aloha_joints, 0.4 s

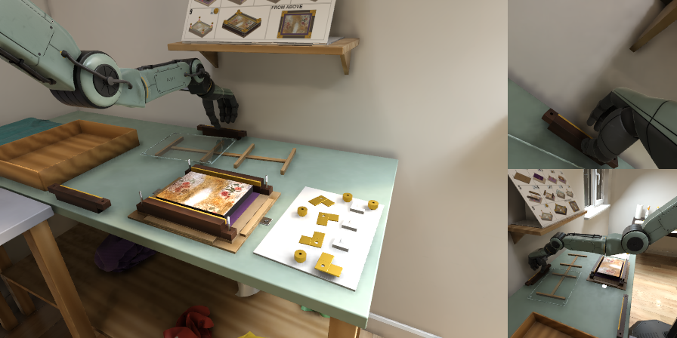R joints 20 39 50 -6 -40 8, 825 -272 60, 18 -9 -98, 89 -42 20, 27, tips 19 33 149, 27 79 150, 5 79 150, -16 80 145. Torso joints 681. Base. Camera -224 -425 411, 89 3 -46, 2 -100 -3
[0.356, 0.683, 0.866, -0.099, -0.705, 0.132, 0.23, 0.019, 0.033, 0.149, 0.027, 0.079, 0.150, 0.005, 0.079, 0.150, -0.016, 0.080, 0.145, 0.681, 0.000, 0.000, 0.000]

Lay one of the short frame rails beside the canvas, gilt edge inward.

[0.359, 0.731, 0.724, -0.099, -0.650, 0.137, 0.26, 0.020, 0.032, 0.149, 0.027, 0.080, 0.150, 0.005, 0.080, 0.150, -0.016, 0.081, 0.145, 0.681, 0.000, 0.000, 0.000]
